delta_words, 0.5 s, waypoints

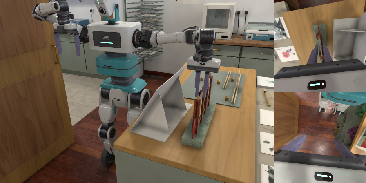R -412 335 1295, 0 100 0, 90 0 -43, 128. L 274 447 915, 1 100 0, -90 1 44, 22. Base. Camera 663, -1 42 91, 100 3 0

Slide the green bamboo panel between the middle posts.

R left 1 L right 73 up 15 away 7 cw 10 open 6 B499500500
